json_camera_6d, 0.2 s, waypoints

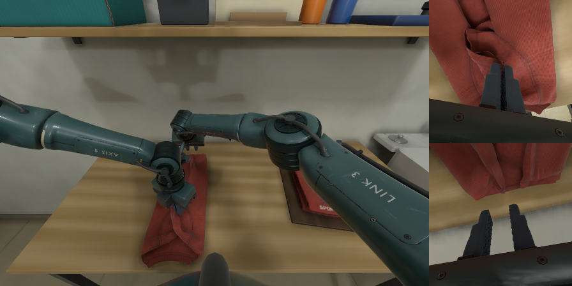R -92 19 671, -1 37 93, -100 -1 -1, 23. L -108 198 493, -1 78 62, 87 31 -38, 3. Base. Head 0 38. Camera 1319, 0 -79 -62
{"right": {"position": [-0.092, 0.019, 0.671], "rotation": [-0.004, 0.928, -0.373, -1.000, -0.007, -0.008], "gripper": 0.023}, "left": {"position": [-0.108, 0.198, 0.493], "rotation": [0.488, -0.540, 0.686, 0.873, 0.307, -0.379], "gripper": 0.003}, "base": [0.000, 0.000, 0.000], "head": [0.002, 0.662]}

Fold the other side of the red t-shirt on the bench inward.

{"right": {"position": [-0.092, 0.019, 0.671], "rotation": [0.000, 0.926, -0.377, -1.000, -0.002, -0.004], "gripper": 0.023}, "left": {"position": [-0.122, 0.201, 0.495], "rotation": [0.495, -0.529, 0.689, 0.868, 0.326, -0.373], "gripper": 0.005}, "base": [0.000, -0.001, 0.000], "head": [0.002, 0.662]}
